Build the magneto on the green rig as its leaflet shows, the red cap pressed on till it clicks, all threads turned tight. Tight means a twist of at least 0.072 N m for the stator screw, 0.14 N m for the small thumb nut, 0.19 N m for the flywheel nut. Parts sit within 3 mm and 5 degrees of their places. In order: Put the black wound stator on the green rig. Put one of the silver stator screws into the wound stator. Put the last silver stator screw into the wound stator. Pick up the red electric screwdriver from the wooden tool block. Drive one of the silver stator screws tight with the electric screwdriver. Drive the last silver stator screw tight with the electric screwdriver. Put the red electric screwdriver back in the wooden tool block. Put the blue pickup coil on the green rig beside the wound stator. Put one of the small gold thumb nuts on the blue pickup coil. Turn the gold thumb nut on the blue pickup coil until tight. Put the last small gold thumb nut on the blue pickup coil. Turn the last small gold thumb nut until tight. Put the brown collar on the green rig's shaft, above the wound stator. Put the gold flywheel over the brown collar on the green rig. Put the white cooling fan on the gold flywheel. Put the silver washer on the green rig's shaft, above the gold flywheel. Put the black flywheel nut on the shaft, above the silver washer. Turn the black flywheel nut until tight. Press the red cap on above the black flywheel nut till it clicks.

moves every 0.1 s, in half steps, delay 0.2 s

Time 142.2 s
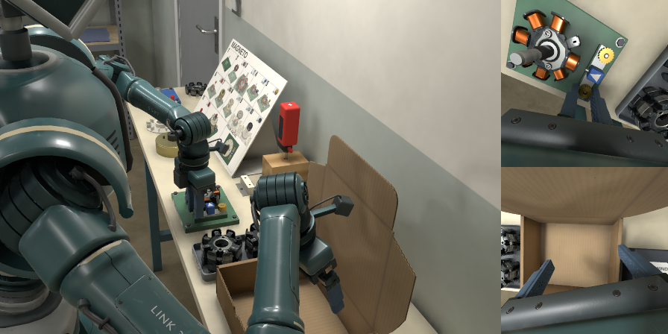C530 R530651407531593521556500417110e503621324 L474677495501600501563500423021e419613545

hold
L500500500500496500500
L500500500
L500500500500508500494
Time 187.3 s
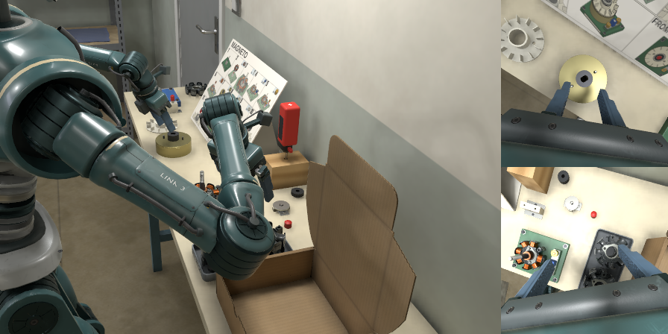C530 R503651482525593529576500435110e499620395 L445664588532591527565500424047e355607587

hold
L508514508500494500500
L515530513501488502500
L515538515501488502500
L512536512500492500500
L508530508
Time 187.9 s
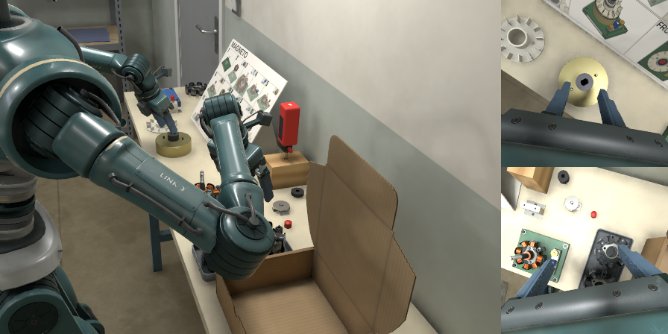C530 R503651482525593529576500435110e499620395 L447667589531591529568500427047e357609587

L505522507500498500500
L503512503
hold
hold
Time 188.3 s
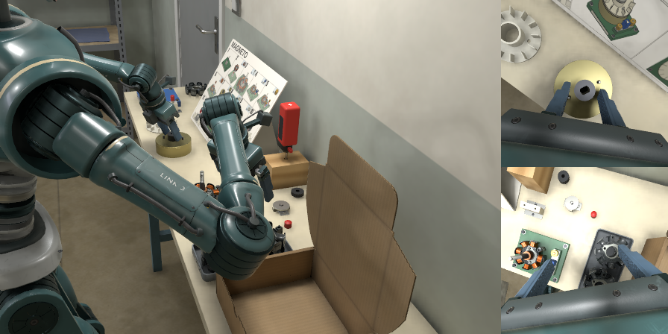C530 R503651482525593529576500435110e499620395 L449674591529591530571500430047e360612587

L498500501500500500474
hold
L500500500
hold
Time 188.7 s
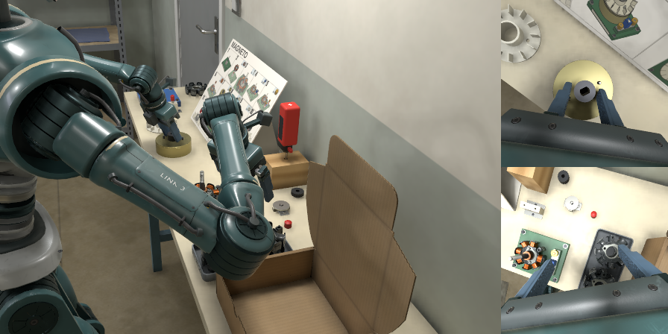C530 R503651482525593529576500435110e499620395 L449674592529591530571500430039e360612587

hold
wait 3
L502484499500502500500
L502466495500506500500
L512448482501516497500
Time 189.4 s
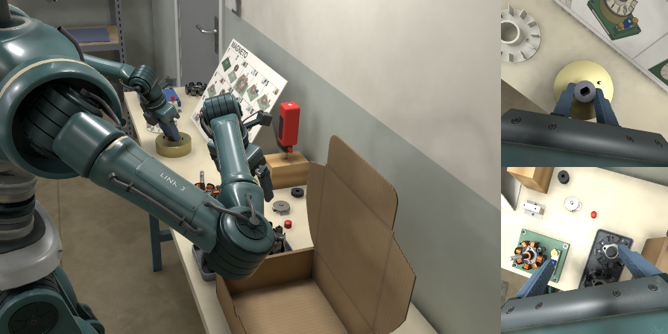C530 R503651482525593529576500435110e499620395 L449674591529591530571500430033e360612587

L517442460501530497500
L526442434501536497500
L532444414501538497500
L540446397501540497500
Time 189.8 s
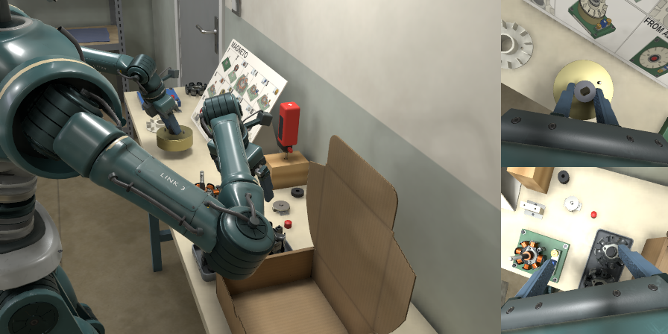C530 R503651482525593528576500435110e499620395 L451665586533591525559500419033e360610587

L540448393499542498500e554500503
L542448390499544498500e562500501
L540446391499544498500e568502496
L539446389499544498500e576500493
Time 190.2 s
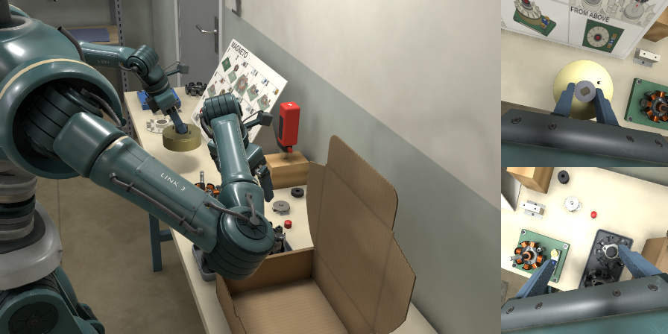C530 R503651482525593528576500435110e499620395 L460655564540591513532500405033e368610588

L538448387498544496500e582496488
L540454387498544496500e586498482
L540462387499544498500e591500473
L538482392500544500500e585500469
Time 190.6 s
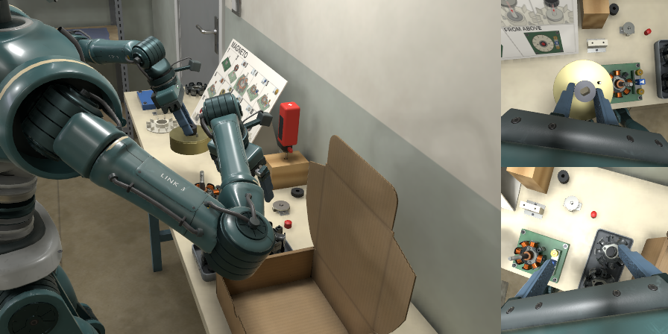C530 R503651482525593528576500435110e499621395 L468645540543590499500499400033e385610586

L531506401500542500500
L521534432502530499500
L511552465502516499500
L501552488500506500500
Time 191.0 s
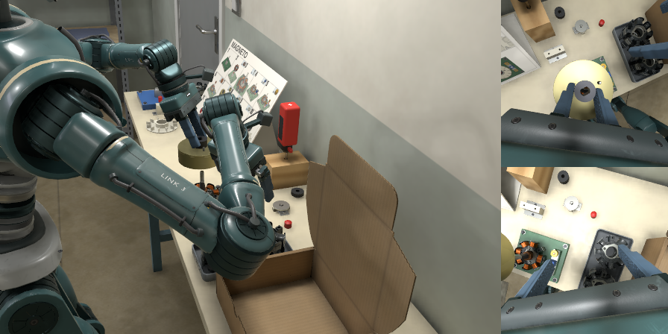C530 R503651482525593528576500435110e499620395 L476644517540591486468500405033e403611580

L499540498
L498520501
L498504501499500498500
L498496501
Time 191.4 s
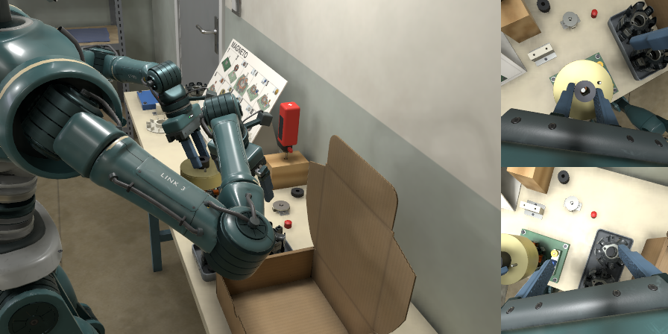C530 R503651482525593528576500435110e499620395 L477654515539591485464500407033e404616576

hold
hold
L498494501502500499500
L497498499503500501500
L499510498
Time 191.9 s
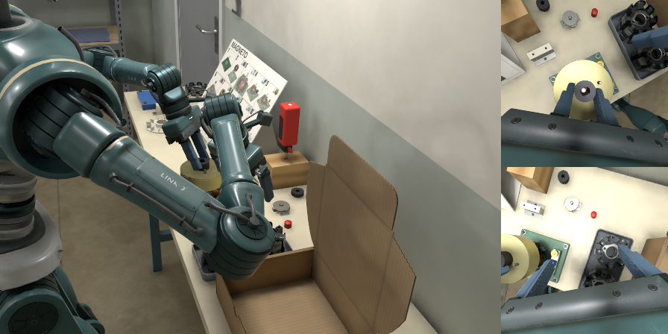C530 R503651482525593529576500435110e499620395 L477655515539591485464500407033e404617577

L500524500
L498532501
L498530501
L497516499
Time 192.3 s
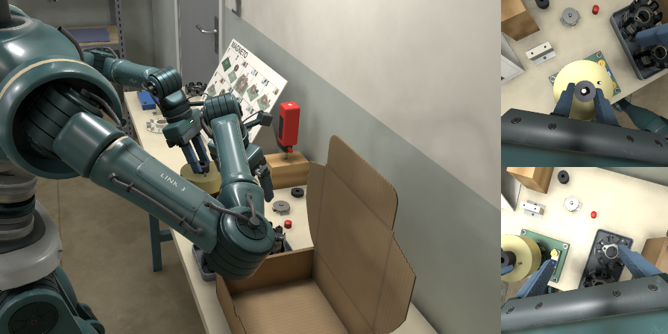C530 R503651482525593529576500435110e499620395 L477658515538591486464501407033e404618576

hold
hold
hold
hold
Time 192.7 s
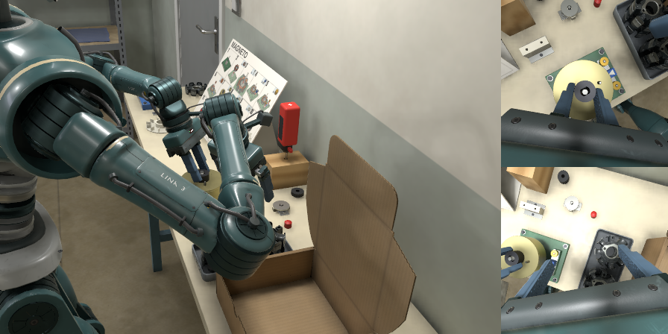C530 R503651482525593529576500435110e499620395 L476663515538591486464501407033e402620575

hold
L500498500
L501504502499502498500
L498508501
L498508501
L499506498
L500506500
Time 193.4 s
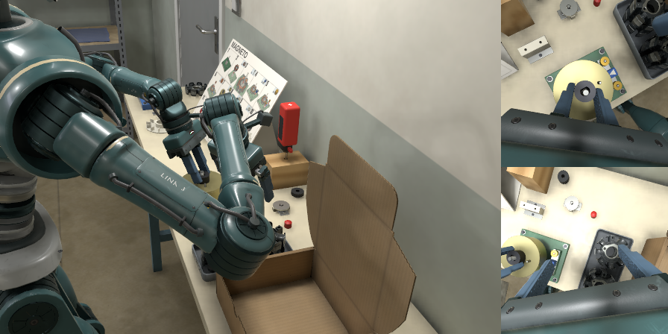C530 R503651482525593529576500435110e499620395 L477665515539591485463501407033e402621575

L500506500
L500506500
L500506500
L500504500
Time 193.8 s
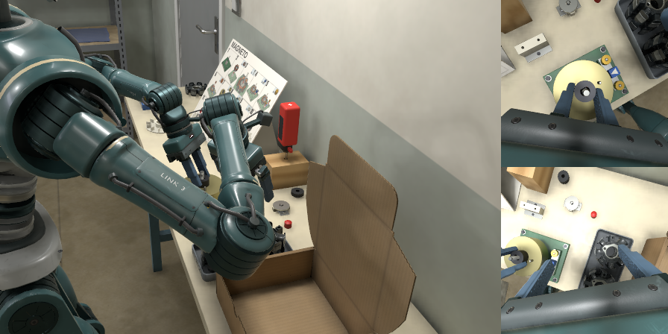C530 R503651482525593529576500435110e499620395 L476667515539591485463501407033e401622575

L500502500
L500502500
L500502500
L500502500
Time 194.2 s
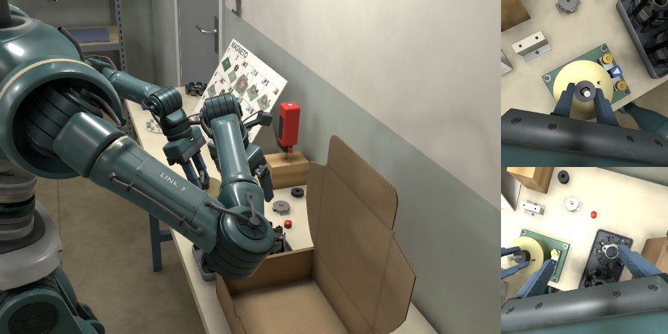C530 R503651482525593529576500435110e499620395 L476669515539591485463501407033e401623575

L500496500
hold
hold
hold
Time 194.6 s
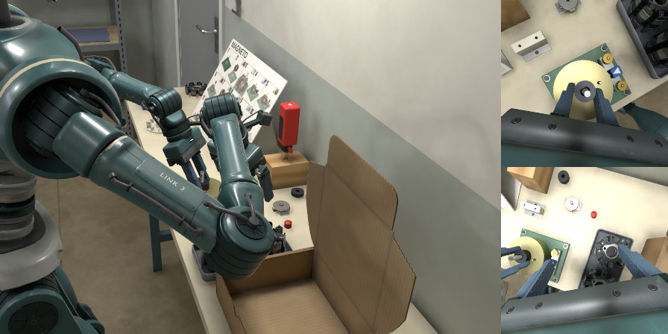C530 R503651482525593529576500435110e499620395 L477669515539591485463501407033e401623575

hold
hold
L502500499502500499510
L502500499502500499509
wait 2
L498492501
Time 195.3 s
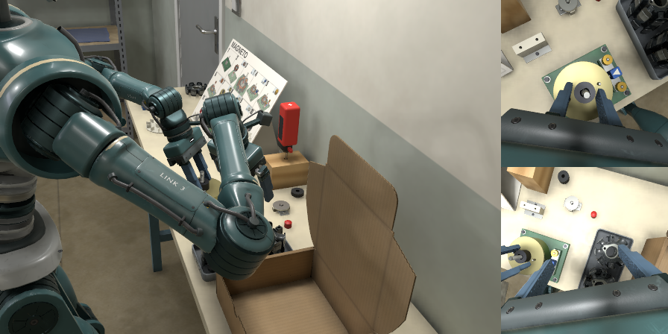C530 R503651482525593529576500435110e499620395 L477669515539591486463502407042e401623574

L498470501
L486460513499498503500
L463468531497494503500
L444482557496492502505
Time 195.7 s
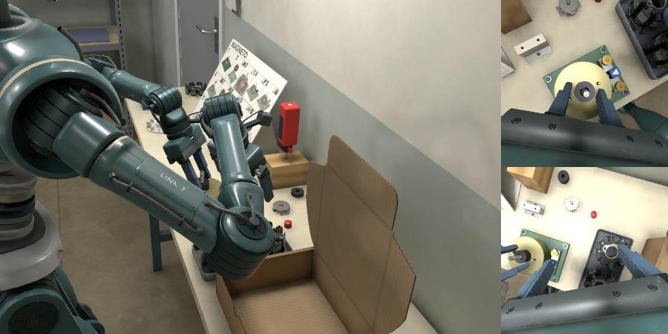C530 R503651482525593529576500435110e499620395 L477666515539591486463502407042e402622575

L433494577498492501500
L433502592500492500500
L440508603500490500500
L449512612500490500500
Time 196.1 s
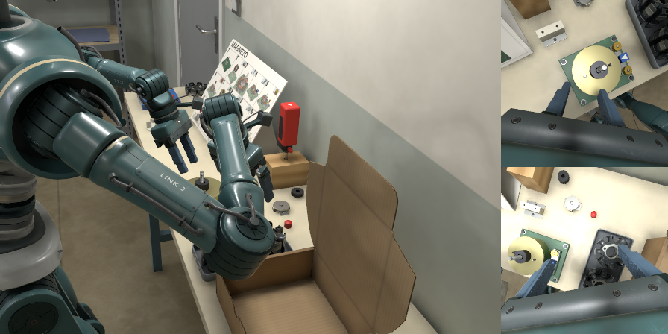C530 R503651482525593529576500435110e499620395 L466662526539591486468500405047e388618582

L456514615500490500500
L462516619500488500500
L470514620500486500500
L472514621500486500500e448466501
